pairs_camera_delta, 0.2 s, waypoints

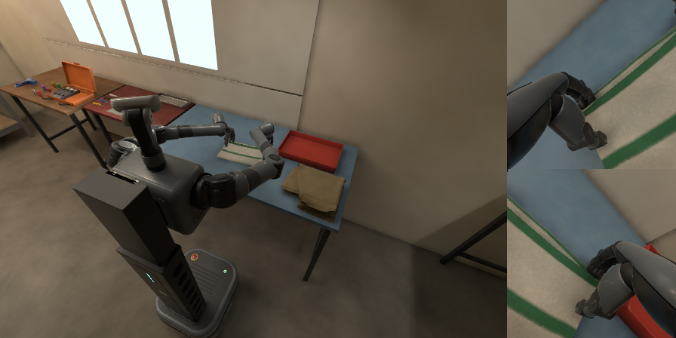R 74 -127 1453, -4 81 59, 22 -56 80, 55, tips 17 9 124, 27 81 125, 6 81 125, -16 81 121. L -161 -178 1505, -7 80 59, -39 53 -76, 57, tips 17 -9 123, 27 -83 125, 6 -84 124, -16 -81 121. Base. Camera 965, 1 -71 -70

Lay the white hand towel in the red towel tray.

R: position x=+0 y=-1 z=+0 rotation rx=+2.3 ry=+0.2 rz=-0.2 grip=+3 thumb thumb_x=+0 thumb_y=+0 thumb_z=+0 index index_x=+0 index_y=+3 index_z=+0 middle middle_x=+0 middle_y=+3 middle_z=+0 ring ring_x=-1 ring_y=+2 ring_z=+0 | L: position x=+0 y=-2 z=-1 rotation rx=+2.0 ry=+0.7 rz=-0.7 grip=+1 thumb thumb_x=+0 thumb_y=+1 thumb_z=+0 index index_x=+0 index_y=-1 index_z=+0 middle middle_x=+0 middle_y=+0 middle_z=+0 ring ring_x=-1 ring_y=-2 ring_z=+0 | base forward=+0 left=+0 turn_left=+0.0
